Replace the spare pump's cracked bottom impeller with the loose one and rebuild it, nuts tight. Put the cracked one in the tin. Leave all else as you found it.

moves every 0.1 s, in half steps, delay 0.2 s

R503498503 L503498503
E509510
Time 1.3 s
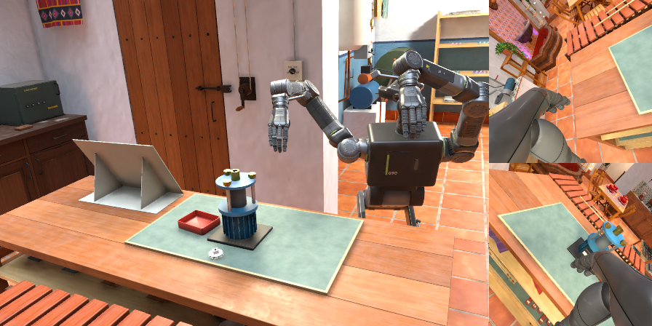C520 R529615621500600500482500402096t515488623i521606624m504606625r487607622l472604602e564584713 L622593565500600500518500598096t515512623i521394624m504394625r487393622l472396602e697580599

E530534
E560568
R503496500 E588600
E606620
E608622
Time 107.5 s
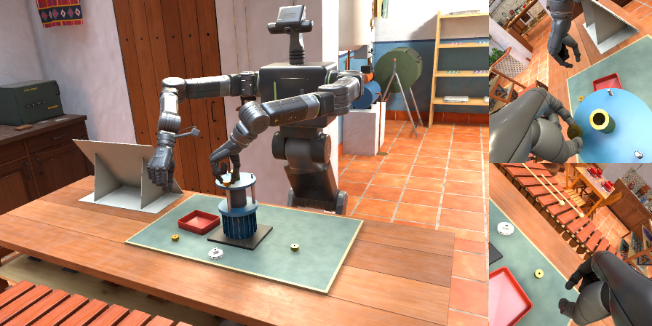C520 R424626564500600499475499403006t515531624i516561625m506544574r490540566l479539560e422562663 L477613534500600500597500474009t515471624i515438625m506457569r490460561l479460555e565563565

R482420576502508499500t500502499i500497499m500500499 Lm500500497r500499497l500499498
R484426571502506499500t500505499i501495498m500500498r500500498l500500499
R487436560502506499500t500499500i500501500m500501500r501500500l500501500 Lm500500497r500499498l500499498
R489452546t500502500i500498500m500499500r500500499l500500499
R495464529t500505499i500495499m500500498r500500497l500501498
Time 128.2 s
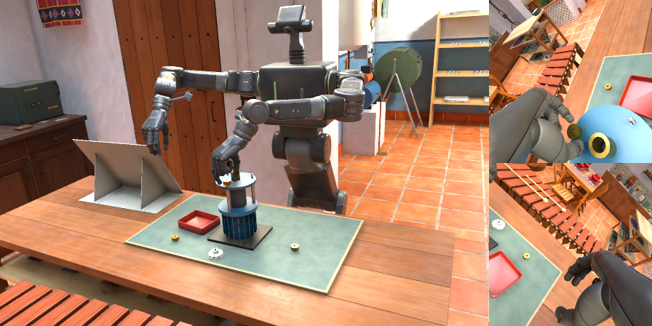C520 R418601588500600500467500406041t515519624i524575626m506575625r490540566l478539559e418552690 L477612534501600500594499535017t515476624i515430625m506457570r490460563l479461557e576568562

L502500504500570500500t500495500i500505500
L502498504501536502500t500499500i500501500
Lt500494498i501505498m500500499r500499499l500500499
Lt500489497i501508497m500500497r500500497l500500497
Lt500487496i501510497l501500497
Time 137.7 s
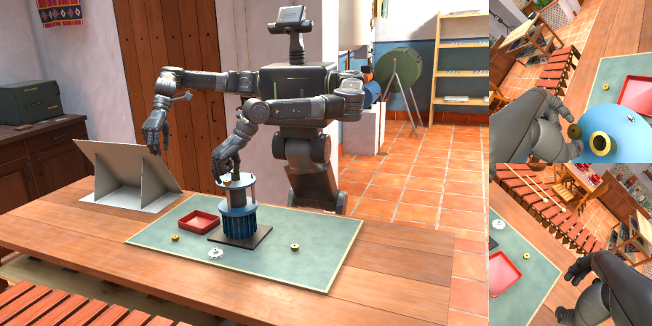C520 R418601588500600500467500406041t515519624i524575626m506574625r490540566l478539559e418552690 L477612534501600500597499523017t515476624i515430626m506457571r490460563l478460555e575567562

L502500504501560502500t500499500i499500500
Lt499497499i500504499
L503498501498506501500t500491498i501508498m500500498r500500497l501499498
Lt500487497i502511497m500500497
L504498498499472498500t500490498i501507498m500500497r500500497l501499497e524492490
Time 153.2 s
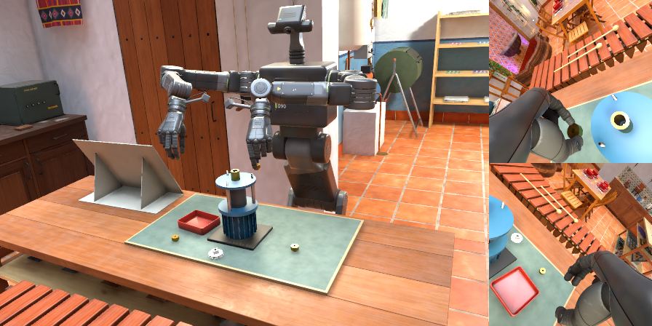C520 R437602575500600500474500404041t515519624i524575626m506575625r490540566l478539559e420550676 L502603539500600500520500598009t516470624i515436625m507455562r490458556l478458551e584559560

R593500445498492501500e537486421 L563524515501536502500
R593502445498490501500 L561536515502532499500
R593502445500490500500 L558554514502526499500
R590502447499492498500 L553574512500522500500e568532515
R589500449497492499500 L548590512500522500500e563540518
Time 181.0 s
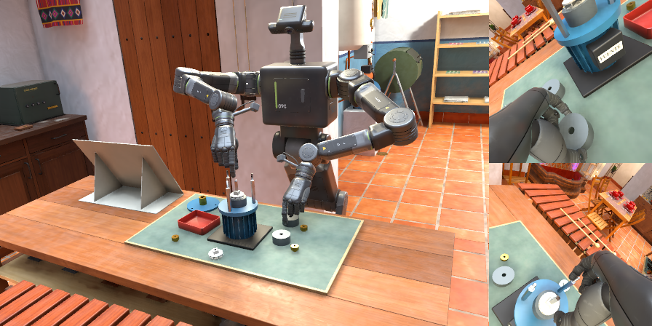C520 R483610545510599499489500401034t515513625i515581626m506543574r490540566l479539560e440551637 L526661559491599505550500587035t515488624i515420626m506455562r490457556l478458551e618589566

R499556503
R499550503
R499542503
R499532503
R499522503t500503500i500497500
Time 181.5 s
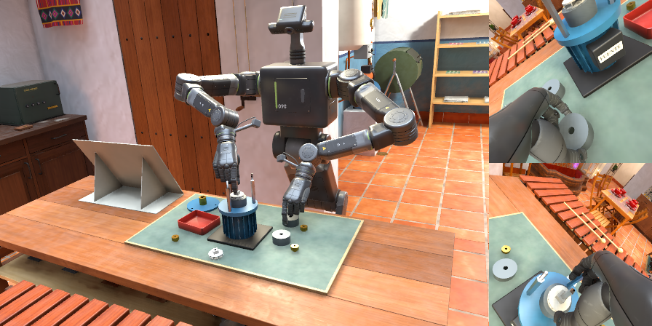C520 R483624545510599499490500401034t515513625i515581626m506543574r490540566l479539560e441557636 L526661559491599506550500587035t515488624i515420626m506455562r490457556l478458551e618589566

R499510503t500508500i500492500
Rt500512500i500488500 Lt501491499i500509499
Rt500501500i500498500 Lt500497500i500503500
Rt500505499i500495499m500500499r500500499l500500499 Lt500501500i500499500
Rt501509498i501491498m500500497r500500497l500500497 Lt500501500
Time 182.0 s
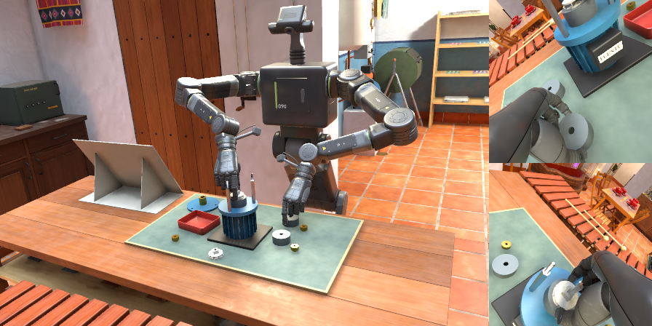C520 R483629545510599499490500401024t515519625i515574626m506543574r490540566l479539560e441560635 L526661559491599505550500587035t515488624i515420626m506455562r490457556l478458551e618589566

R499496503t501513498i501488498 Lt500502500i500498500
R501482502m500500497r500500497 L499486503t500502500i500498500
R501464502i501489498m500500497r500500497l501501498 L499468503t500505500i500494500m500500502r500501502l500501501
R499446503t500511498m500500497l501501498e500466504 L498444501t500505500i500494500m500501506r500503503l501503503
R499432503m500500497r500500497l501501498 L496426502m500502507r500502506l500501504
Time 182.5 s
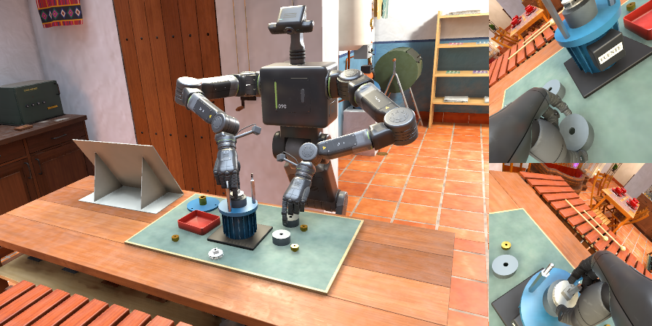C520 R483627545510599499489500401021t515521624i516572625m506544571r490540563l479539557e441560635 L526659559491599506550500587039t515491625i515417626m506455562r490457556l478458551e619589565

R499424503m500500497r500500497l500500498 L492412497500502500500m500501507r500501504l500501503
R497426504 L485404496500504500500m500500506r500500503l500500505e494450487
R487432509500502500500m500500497r500501497l500500498 L477398494500506500500r500500502e488444486
R470442517500506500500 L472396494499506498500r500500502l501501504e484444486
R440458532500510500500 L470394493499506498500m500500501r500500502l500500502
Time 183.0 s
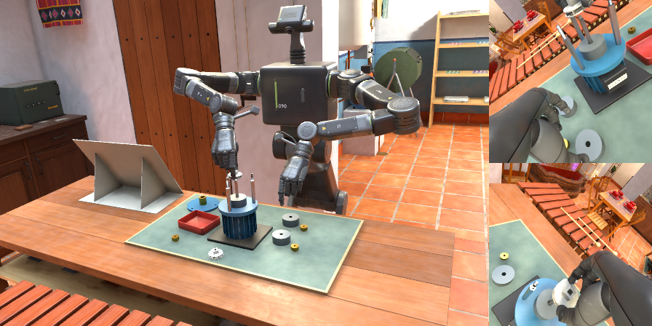C520 R483610545510599499489500401021t515521624i515572625m506544566r491540559l479540553e440551637 L524639558490599505551500586046t515495624i515412626m506457572r490460562l478461556e619580564

R413478545500514500500t501511498m500501498r499501499l500501499 L470392493500508500500m500500501r500500502
R397494553499516498500e447500569 L464394491500508500500r500500502l500500501
R396502551499516498500e453500568 L457402490500508500500r500500502
R400520550502516499500e459508562 L440422483500512500500
R407540546503514501500 L422446474500518500500
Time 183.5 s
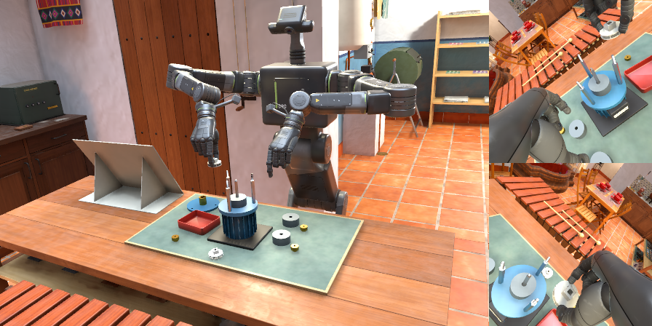C520 R464603555510599497478499402022t515521624i515572625m506545563r490542556l478541552e432547649 L516612555491599506557500582046t515495624i515412626m506457574r490460565l478461559e614567561

R418564541501514502500 L408478467500524500500
R427578536500512500500 L403502466500524500500
R436588534500510500500 L411516468500522500500e421506499
R440590532500510500500 L422518474498518501500
R442588531500510500500e488538521 L446514480499514503500
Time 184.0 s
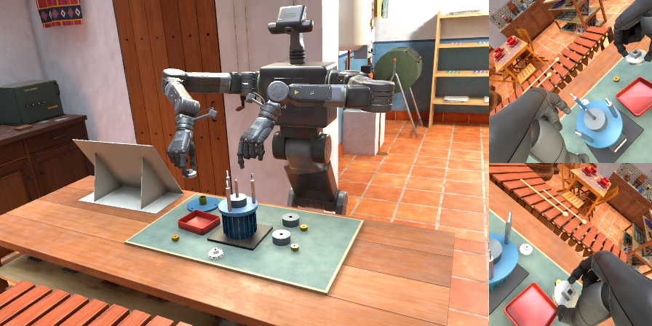C520 R444615565510599497468500405022t515521624i515572625m506545563r490542556l478541552e423553664 L497604549493599508569499572046t515495624i515412626m506457574r490460566l478461560e597562559

R442590531500510500500e489538519 L465510488499510503500
R444590530498510501500e494540514 L486504494
R447590528499510503500
R458586523
R474582515500504500500
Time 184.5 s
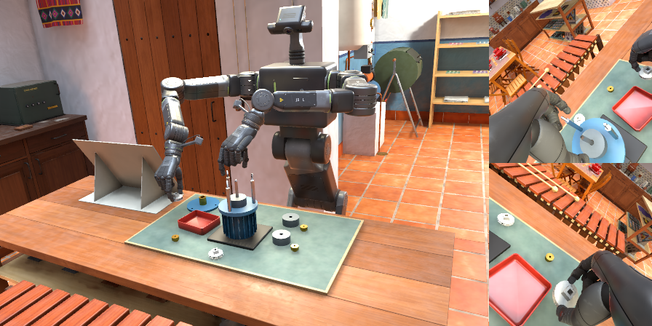C520 R427642573510599496459500409022t515521624i515572625m506545563r490542556l478541552e420564670 L483607545494599508577500564046t515495624i515412626m506457574r490460566l478461560e585564560

R490570507
R499558503
R503540501 L503498501
R503526501
R503510501
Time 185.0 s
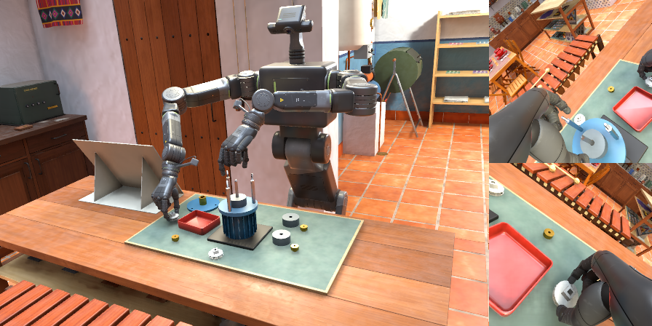C520 R422661576510599496457500410022t515521624i515572625m506545563r490542556l478541552e420574670 L483608545493599508577500564046t515495624i515412626m506457574r490460566l478461560e585564560

hold
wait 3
R504498500 L504498500
R505496497 L506498499
hold
hold
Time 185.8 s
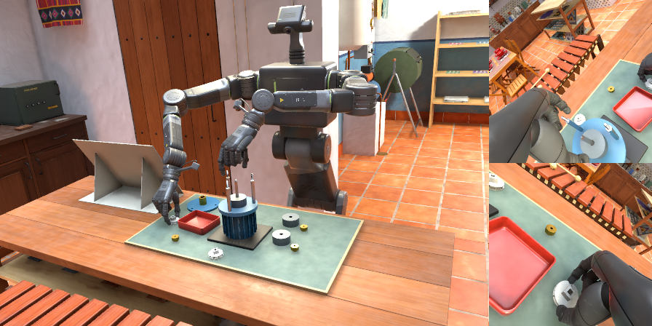C520 R422664576510599495456500410022t515521624i515572625m506545563r490542556l478541552e421577669 L483608545493599508577500564046t515495624i515412626m506457574r490460566l478461560e585564560

hold
L503510501
L503526501
L503546501
L503556501
L504564500
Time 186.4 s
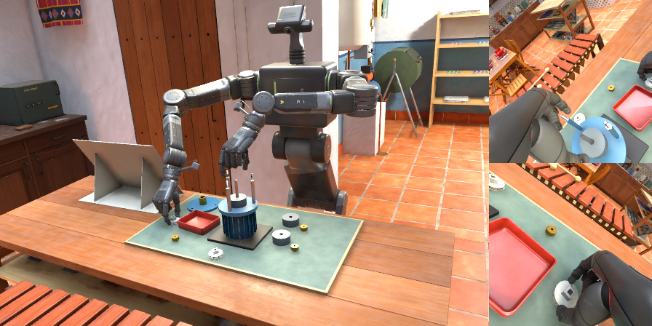C520 R422663576510599495456500410022t515521624i515572625m506545563r490542556l478541552e421577669 L483610545493599508577500564046t515495624i515412626m506457574r490460566l478461560e585565560

L503562501
L504560503
L504552503e496520502
Re502494495 L504542500e496516502
Rt501509499i500492499r500501499 L503526501t500498500i500502500
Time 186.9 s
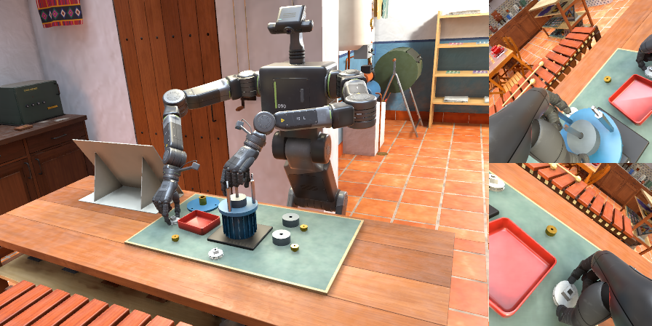C520 R422663576510599496456500410022t515521624i515572625m506545563r490542556l478541552e421577669 L483626545493599508577500564046t515495624i515412626m506457574r490460566l478461560e585574560

Rt500503500i500497500r500501500 L503512501t500492500i500507500
Rt500499500i500501500r500499500 Lt500489500i500511500
Rt500498500i501501500r500499500 Lt500494500i500506500
Rt500498500i501502500 Lt500497500i500503500m500500499l501500499
Rt500498500i500502500 Lt501493499i501507499m500500497r500500497l501500497
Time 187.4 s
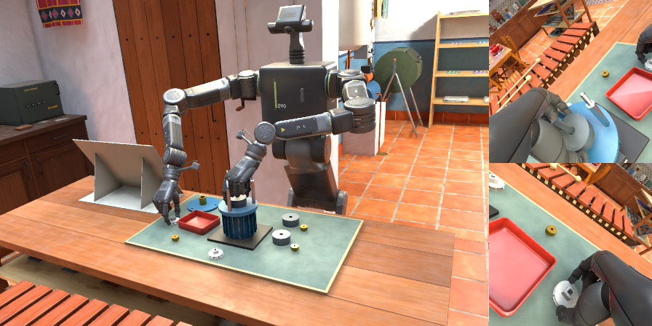C520 R422663576510599496456500410023t515521625i515573626m506545563r490542556l478541551e421576668 L483633545493599508577500564040t515491625i515416626m506457574r490460566l478461560e585576561

R503496501t500495500i500505500m500500502r500500501l500499501 Lt501490499i501510499
R503484501t500494500i499506500m500499506r500499504l500499504 Lm500500497r500500497
R503466501l500499503 L503494501t500487499i501512499m500500497r500500497l501500497
R504442500m500500506r500499506l501498504 L503482501m500500497
R511424499m500500506r500500505l501498503 L503464501m500500497r500500497
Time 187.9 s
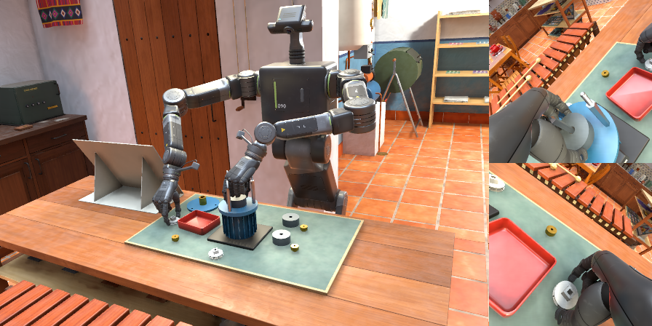C520 R422663576510599496456500410031t515515625i515578626m506544565r490541558l478541553e421575668 L483633544493599508577500564035t516488624i515420625m506457571r490460563l479461557e585576561

R523410493500498500500r500500504l501499503 L503444501m500500497r500500497l500500498
R539406485500494500500m500500503r500500502e499452498 L503432501
R551402477500492500500r500500502l500500502e502450486 L503426501m500500497r499499497l500499498
R556404474501490502500m500500501e508452480 L503424501
R561408474503490501500l500500501 L503426501e497464499
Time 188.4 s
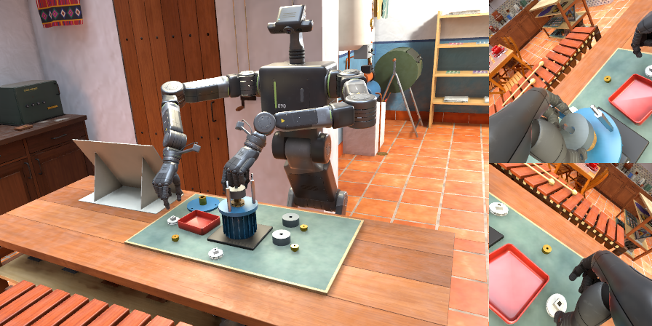C520 R425646575510599495457500410034t515513625i515581626m506544573r490540564l479539558e419566671 L483625545493599508577500564034t515488624i516420625m506457567r491460559l479461554e585572560

R560404473500490500500 L506424499m500499498r500499499l500499499e497456499
R560406473500490500500 L524436495500498500500
R562410476502490499500 L547454488500494500500
R566408472500490500500 L578466477500490500500m500499499r500498499l500499499
R573420468500490500500 L602486467500488500500
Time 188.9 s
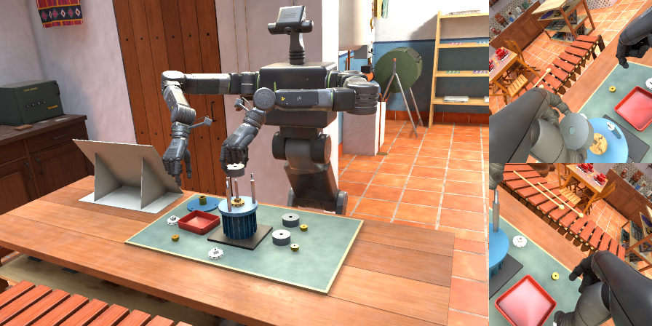C520 R440621567510599496466500406034t515513625i515581626m506544574r490540566l479539559e422555666 L485606544493599508576500564035t515488624i516420625m506456563r490459557l479459552e586562560

R585442460500488500500e533468446 L614498464500486500500
R594464456500484500500e539476438 L614500464500486500500
R599492456500484500500e544490431 L612498465502486499500
R597512457500484500500e545506433 L608498466502486499500
R591518459500486500500e547508437 L601496470500488500500
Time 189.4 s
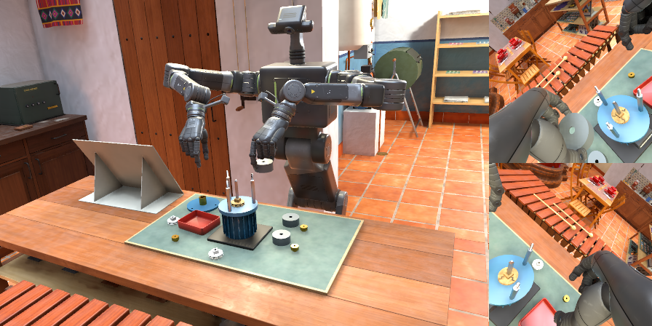C520 R457604558510599497474500403034t515513625i515581626m506544574r490540566l479539559e429547654 L506601536492599507570501572035t515488624i516420625m506455562r490457556l478458551e608561560

R581516465499486498500 L591496473500488500500
R561512474497490499500 L571498481500490500500
R538508486498494501500 L546498489
R517502494 L521498497501498497500
L504496500
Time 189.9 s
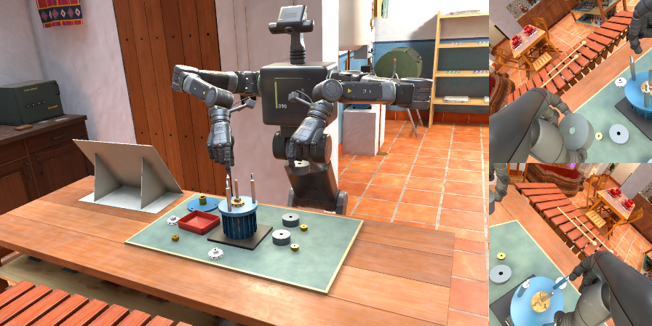C520 R481607546510599499488501401034t515513625i515581626m506544574r490540566l479539559e439549639 L533601526491599506561501580035t515488624i516420625m506455562r490457556l478458551e628563565

R497498504499500498500
hold
hold
Lt502487499i500512499
hold
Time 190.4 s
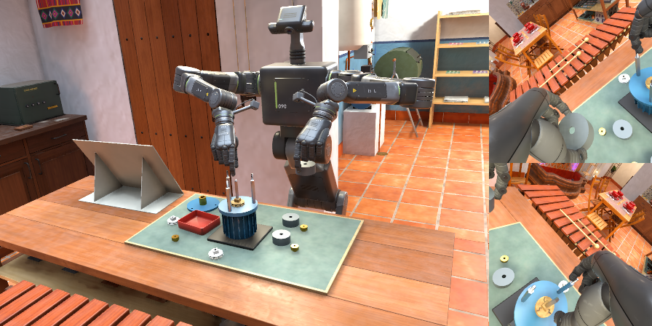C520 R483608545510599499489500401034t515513625i515581626m506544574r490540566l479539559e440549638 L536601525492599507560499580035t515488624i516420625m506455562r490457556l478458551e630563566

R498498505 L497498504
L496496504
hold
hold
R499498503
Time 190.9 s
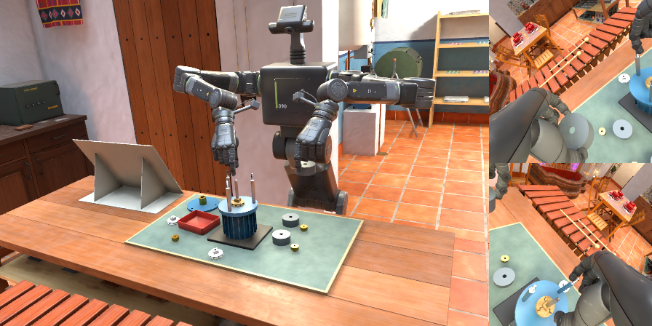C520 R483608545510599499489500401034t515513625i515581626m506544574r490540566l479539559e440549638 L536601525492599507560499580035t516487625i515420625m506455562r490457556l478458551e629563566

hold
R499506503 Lt499488499
R501520502
R502540504
R499556503
R499566503e503528492
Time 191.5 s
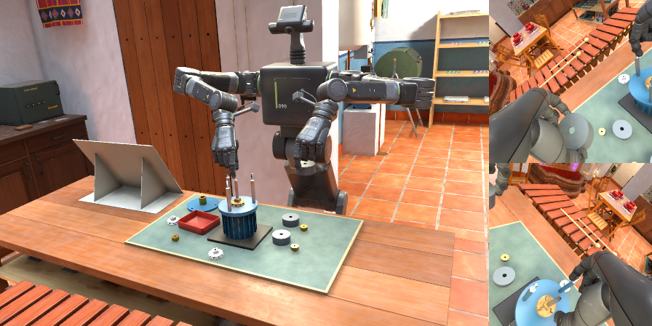C520 R483611545511599499489500401034t515513625i515581626m506544574r490540566l479539559e440550638 L536601526492599507560499580035t515487625i515420625m506455562r490457556l478458551e629563566

R499568503
R500566504
R498564505
R499554503
R499540503
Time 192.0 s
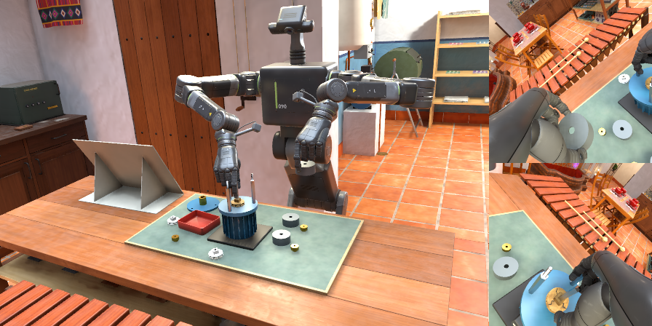C520 R484626545511599499489500401034t515513625i515581626m506544574r490540566l479539559e441558636 L536601525492599507560499580035t515487625i515420625m506455562r490457556l478458551e629563566

R499522503t500506500i500495500
Rt500511500i500489500
Rt500512500i500488500
Rt501504499i501496499
Rt501507498i501492498m500500498r500500498l500501498
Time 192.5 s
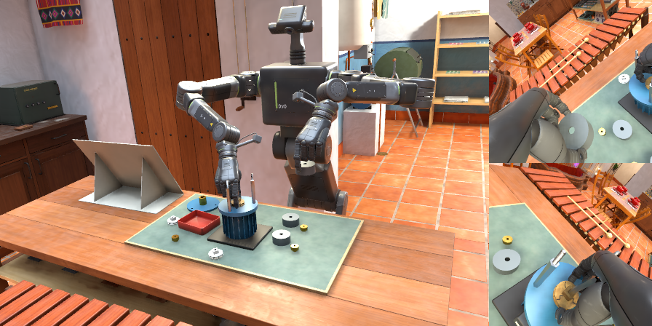C520 R483635545511599499489500401024t515519625i515574626m506544574r490540566l479539559e441564635 L536601525492599507560499580035t515487625i515420625m506455562r490457556l478458551e629563566

Rt501511497i502488497m500500497r500500497l501500497
R499490503i501489498m500500497l501501497
R499476503i501489498m500500497r500500497l501501497
R499456503m500500497r500500497e501472502 Le499500498
R499438503m500500497l500500498
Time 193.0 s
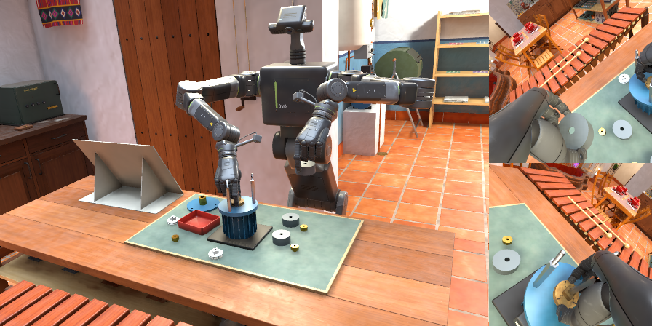C520 R483634545510599499489500401021t515521624i515572625m506544571r490540563l479539556e441563635 L536601525492599507560499580035t515487625i515420625m506455562r490457556l478458551e629563566

R499430503m500500497r500500497l500500498 L500498504
R499424503
R499428503m500500497r500501497l500501498
R499426503e504462503
R490430507500498500500m500500497l500501498e496464511
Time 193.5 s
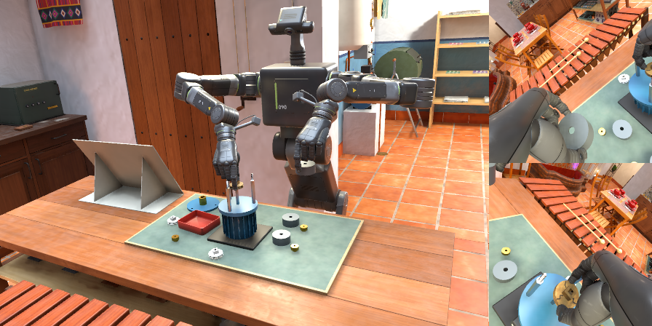C520 R483619545510599499489500401021t515521624i515572625m506544567r490540559l479540553e440555636 L536601526492599507560500580035t515487625i515420625m506455562r490457556l478458551e629563566

R478434513500494500500r500501498e485472523 L499496503498500501500
R452454528500486500500e468490538
R425472542500476500500m500501499r499501499l500501500e451504555
R406492549500468500500
R404510550502464499500
